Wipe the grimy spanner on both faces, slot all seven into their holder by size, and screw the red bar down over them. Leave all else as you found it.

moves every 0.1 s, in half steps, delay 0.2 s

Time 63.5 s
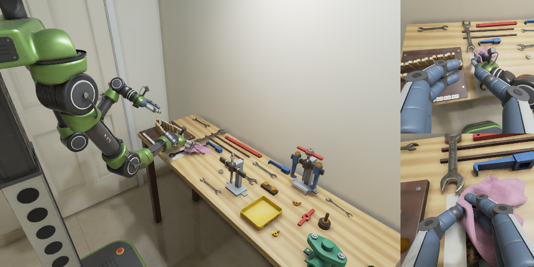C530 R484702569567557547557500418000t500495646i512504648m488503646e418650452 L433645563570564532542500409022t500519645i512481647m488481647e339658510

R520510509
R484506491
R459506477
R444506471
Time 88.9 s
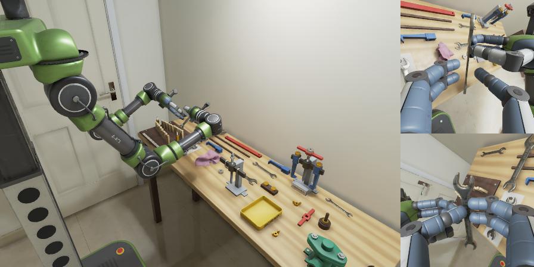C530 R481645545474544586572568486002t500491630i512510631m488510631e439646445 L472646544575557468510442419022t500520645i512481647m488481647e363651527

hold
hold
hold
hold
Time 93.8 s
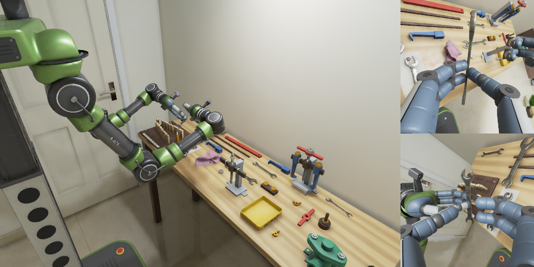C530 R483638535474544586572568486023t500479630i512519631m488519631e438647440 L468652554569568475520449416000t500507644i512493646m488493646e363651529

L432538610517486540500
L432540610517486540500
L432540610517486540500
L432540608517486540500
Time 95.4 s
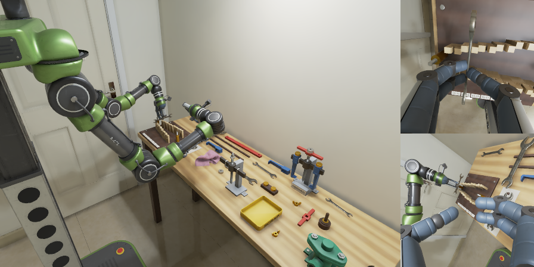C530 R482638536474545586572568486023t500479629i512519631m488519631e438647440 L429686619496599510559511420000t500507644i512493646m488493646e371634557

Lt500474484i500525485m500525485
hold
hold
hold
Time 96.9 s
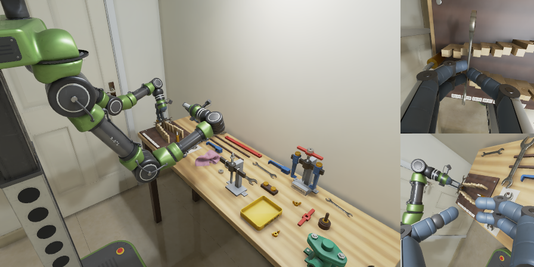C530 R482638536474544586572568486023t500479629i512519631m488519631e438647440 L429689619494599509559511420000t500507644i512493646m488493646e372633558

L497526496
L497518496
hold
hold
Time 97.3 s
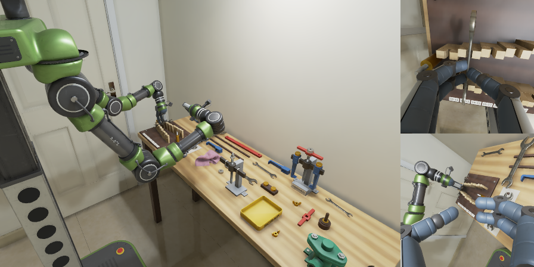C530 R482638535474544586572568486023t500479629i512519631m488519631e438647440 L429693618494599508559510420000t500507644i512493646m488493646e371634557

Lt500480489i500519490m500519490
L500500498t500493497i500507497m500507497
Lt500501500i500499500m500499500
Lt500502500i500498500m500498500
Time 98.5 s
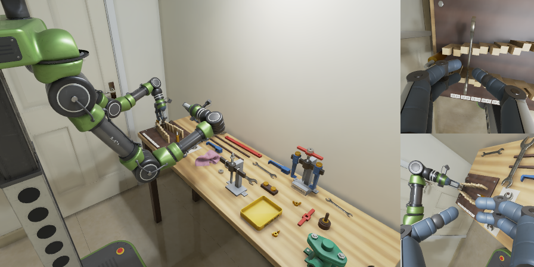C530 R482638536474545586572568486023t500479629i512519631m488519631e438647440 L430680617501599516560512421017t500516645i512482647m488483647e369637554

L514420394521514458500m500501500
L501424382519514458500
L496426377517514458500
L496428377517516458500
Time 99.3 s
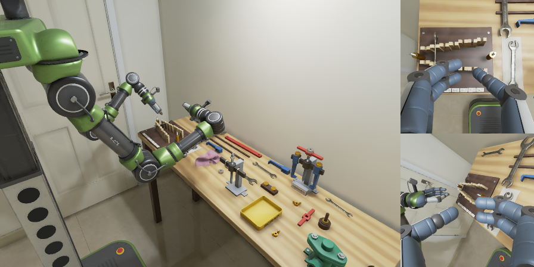C530 R482638535474544586571569486023t500479629i512519631m488519631e438647441 L433655583548582531550504414016t500517645i512483647m488484647e350655524

L506450408512514465500
L504460428509510472500
L503476457
hold
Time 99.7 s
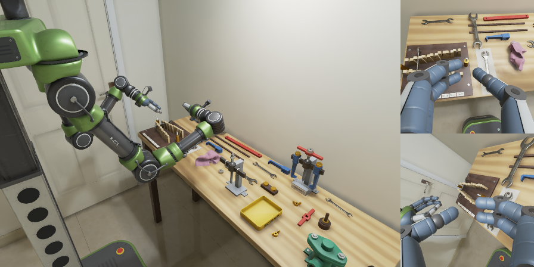C530 R482638535474544586571569486023t500479629i512519631m488519631e438647441 L434646566567567533544501410016t500517645i512483647m488484647e341658512

hold
hold
hold
hold
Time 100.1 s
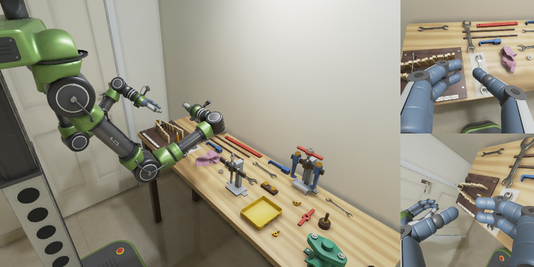C530 R483638535474544586571568486023t500479629i512519631m488519631e439647441 L435645564569565532543500410016t500517645i512483647m488484647e339658510

hold
hold
L498500498
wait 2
B501502500
B505508500
B510517500
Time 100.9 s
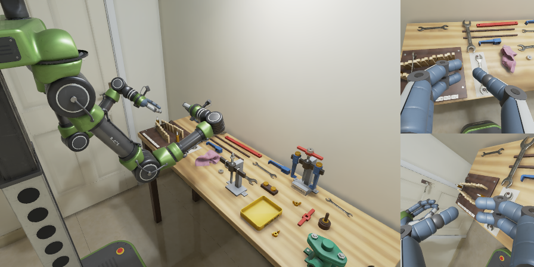C530 R483638535474544586571569486023t500479629i512519631m488519631e438647441 L435645564569565532543500410016t500517645i512483647m488484647e339658510

B515527500
B519537500
B524545500
B527551500
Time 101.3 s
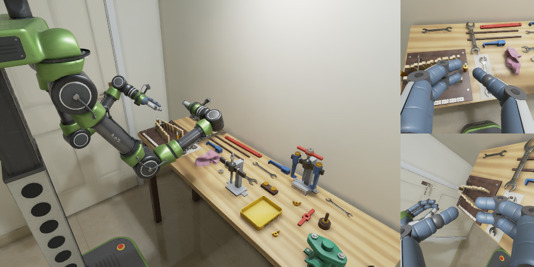C530 R481638550474544586571569486023t500479629i512519631m488519631e437647453 L433645578569565533543500410016t500517645i512483647m488484647e338658522

B530555500
B531558499
B533560499
B533560500
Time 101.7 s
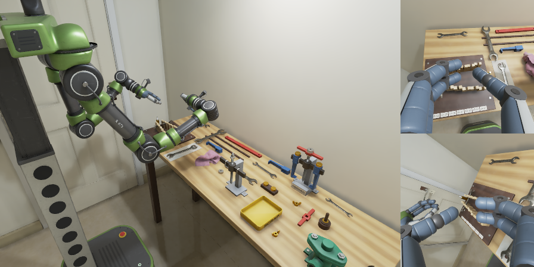C530 R477638573474544586571568486023t500479629i512519631m488519631e433647478 L429645602569565532543500410016t500517645i512483647m488484647e334658548

B532559500
B530557500
B528553500
B525547500
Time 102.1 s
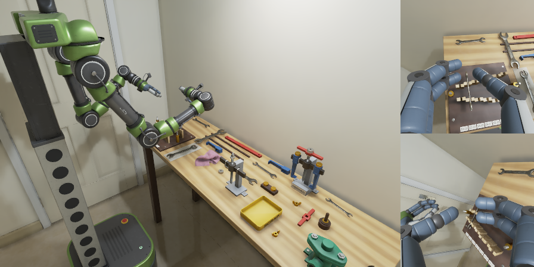C530 R473638602474545586571568486023t500479629i512519631m488519631e429647507 L425645630569565532542500409016t500517645i512483647m488484647e330658576

B521539500
B517531500
B512522500
B507513500
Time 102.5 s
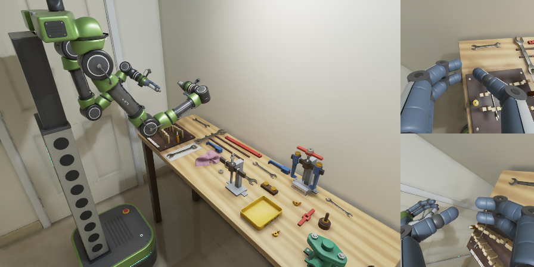C530 R470638622475545586572568486023t500479629i512519631m488519631e426647526 L422645650569565532542499409016t500517645i512483647m488484647e327658596

hold
hold
hold
hold
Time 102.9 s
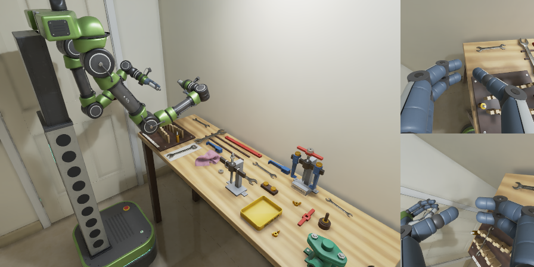C530 R469638624474544586571568486023t500479629i512519631m488519631e425647530 L421645653569565532542500409016t500517645i512483647m488484647e326658599

hold
hold
hold
hold
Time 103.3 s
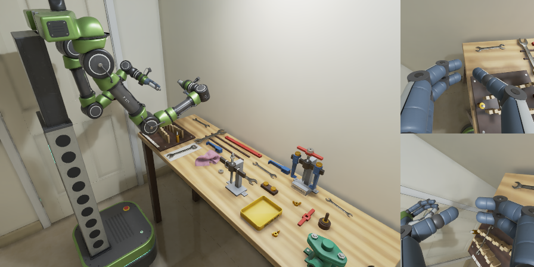C530 R470638625474544586571569486023t500479629i512519631m488519631e425647530 L422645653569565532542500409016t500517645i512483647m488484647e326658600

hold
hold
hold
hold
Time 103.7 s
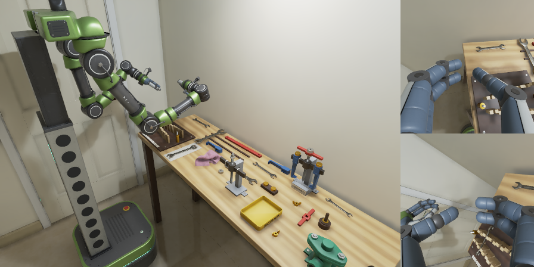C530 R469638624474544586571569486023t500479629i512519631m488519631e425647530 L422645653569565532542500409016t500517645i512483647m488484647e326658600

R509506482496508499500t500498500i500502500m500502500
R519516460491518497500
R533528433487530496500i500502500m500502500
R544534417483538495500
R552540403481544495500
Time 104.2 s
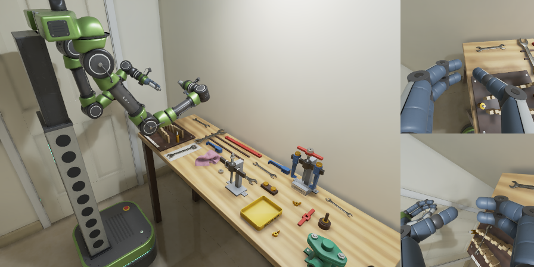C530 R473640619482548586571567477026t500478629i512521631m488521631e423649526 L422645653569565532542500409016t500517645i512483647m488484647e326658600

R559544398479548496500
R560548394477550496500
R560548394477552494500
R560548394477552494500
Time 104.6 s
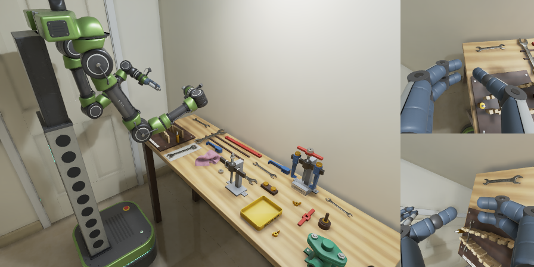C530 R483648603506558581562561451027t500478629i512521631m488522631e414654517 L422645653569565532542500409016t500517645i512483647m488484647e326658600

R560548394477552494500
R560548394477552494500
R562548393475552494500
R563548395475552494500
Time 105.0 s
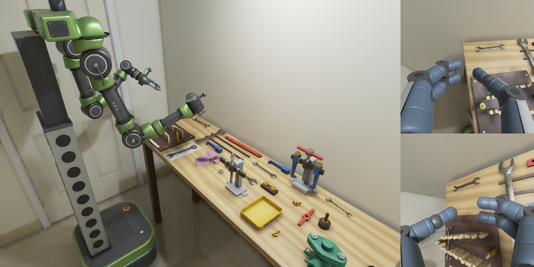C530 R494657584531568567545551427027t500478629i512521631m488522631e406656512 L422645653569565532542500409016t500517645i512483647m488484647e326658600

R561548396475550494500
R561548396477550494500
R563548395476552492500
R563548395476552492500
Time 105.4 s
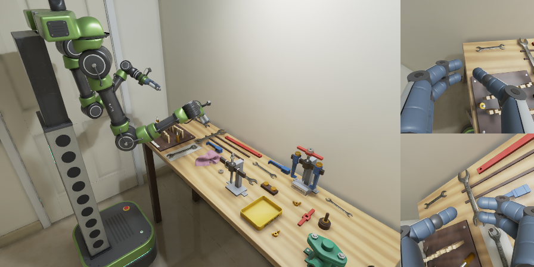C530 R504665568547574547525540412027t500478629i512521631m488522631e401657509 L422645653569565532542500409016t500517645i512483647m488484647e326658600

R563548395475552494500
R563548397475552494500
R565548397477552494500
R565550397476552492500
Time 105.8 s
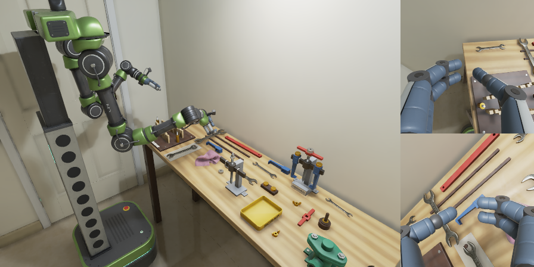C530 R515673549560577520499527404027t500478629i512521631m488522631e399657508 L422645653569565532542500409016t500517645i512483647m488484647e326658600

R565550397476552492500
R565550399477552494500
R565550399477550494500
R562546404477548494500
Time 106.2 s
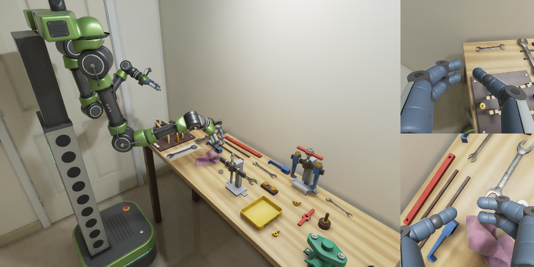C530 R526682531565576491470514406027t500478629i512521631m488522631e401657508 L422645653569565532542500409016t500517645i512483647m488484647e326658600

R558542413479544494500
R550536426481538495500
R539528442485530497500
R524516465491520497500
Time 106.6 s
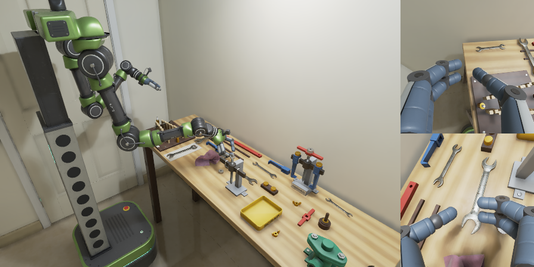C530 R538691512559570461443503418027t500478629i512521631m488522631e409656509 L422645653569565532542500409016t500517645i512483647m488484647e326658600

hold
hold
hold
hold
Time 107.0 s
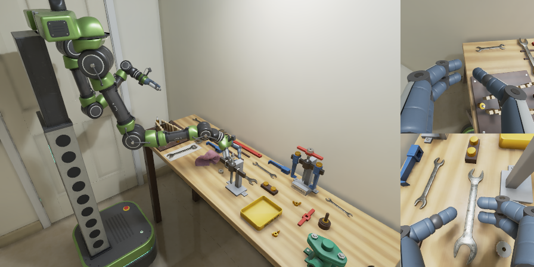C530 R541693508556568454436500423027t500478629i512521631m488522631e412655509 L422645653569565532542500409016t500517645i512483647m488484647e326658600

hold
hold
R498500500
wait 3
R506516491
R515536481
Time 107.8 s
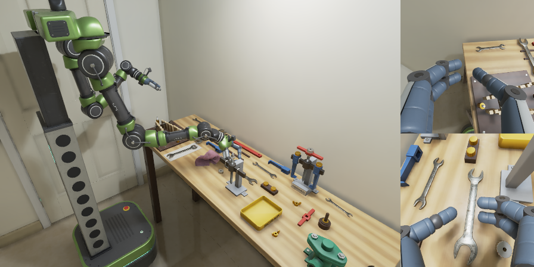C530 R541693508556568454436500423027t500478629i512521631m488522631e412655510 L422645653569565532542500409016t500517645i512483647m488484647e326658600

R523558471
R527566469
R524560477
R519546491
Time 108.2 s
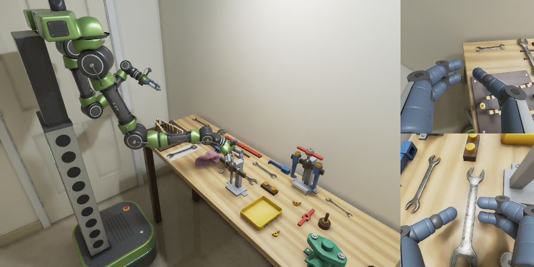C530 R544701504556568454436500423027t500478629i512521631m488522631e416654509 L422645653569565532542500409016t500517645i512483647m488484647e326658600

R517526505
R519510517
R524500522
R524500522
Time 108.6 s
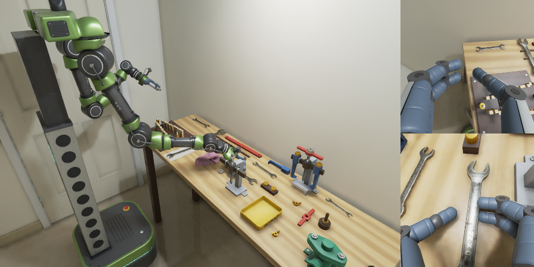C530 R549707504556568453436500423027t500478629i512521631m488523631e421652509 L422645653569565532542500409016t500517645i512483647m488484647e326658600

R526500522
R524500522
R524498522m500498500
R524496520
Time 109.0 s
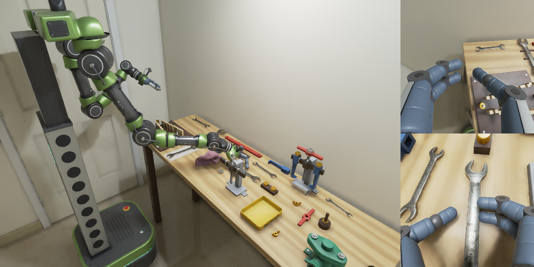C530 R553707508556568453436500423027t500478629i512521631m488523631e426650511 L422645653569565532542500409016t500517645i512483647m488484647e326658600

R517490515
R506478509
R495454507
R489434506
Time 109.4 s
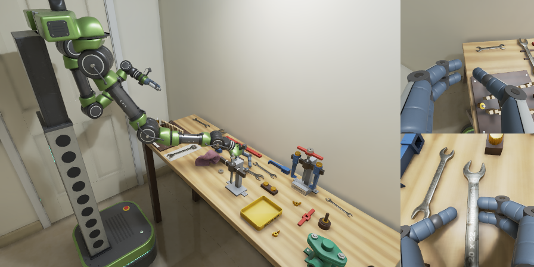C530 R556706510556568454436500423027t500478629i512521631m488521631e430648512 L422645653569565532542500409016t500517645i512483647m488484647e326658600

R487424506
R487432506m500501500
R491454506
R496476503
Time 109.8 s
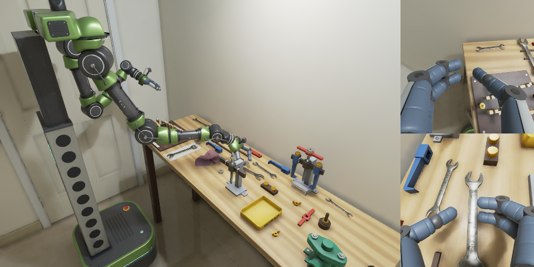C530 R554694512557568454436500423027t500478629i512521631m488521631e426650512 L422645653569565532542500409016t500517645i512483647m488484647e326658600

hold
hold
hold
hold
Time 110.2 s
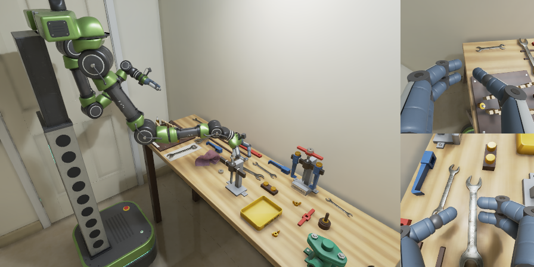C530 R554693512556568454436500423027t500478629i512521631m488522631e426650512 L422645653569565532542500409016t500517645i512483647m488484647e326658600

hold
R496498499509500506500
R494496501521500515500
R492494499535502524500
R490494502548502532500
R488492500558502539500
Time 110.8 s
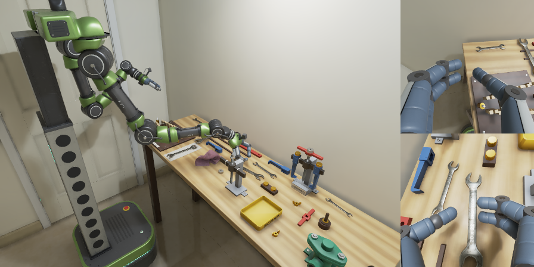C530 R553693512549579463436504424027t500478629i512521631m488522631e427649511 L422645653569565532542500409016t500517645i512483647m488484647e326658600

R486494502562502542500
R488492502562502542500
R488494500558502539500
R490494500548502532500
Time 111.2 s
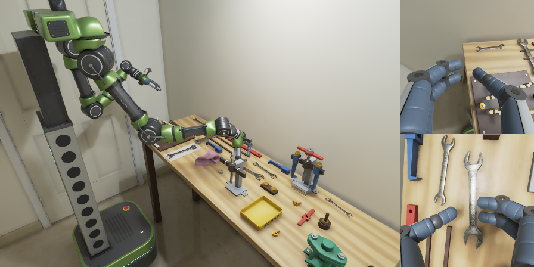C530 R551693513528596494432516428027t500478629i512521631m488522631e435645506 L422645653569565532542500409016t500517645i512483647m488484647e326658600

R492494499537500524500
R494496501523500514500
hold
hold
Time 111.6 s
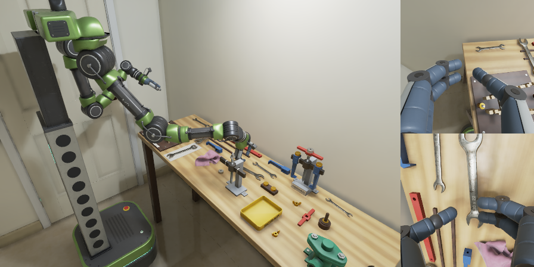C530 R550692514516598513430521432027t500478629i512521631m488522631e442641502 L422645653569565532542500409016t500517645i512483647m488484647e326658600

hold
hold
R496512501
R496530501
R496552501498500500500
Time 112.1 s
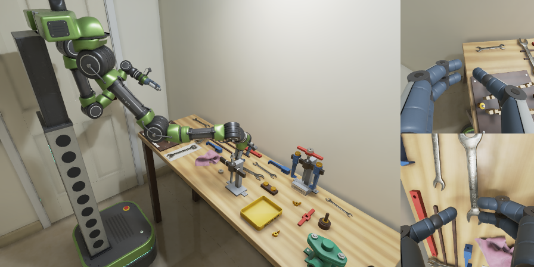C530 R550692514515598515429521432027t500478629i512521631m488522631e442640501 L422645653569565532542500409016t500517645i512483647m488484647e326658600

R496562503
R496562503
R496556503
R496546501
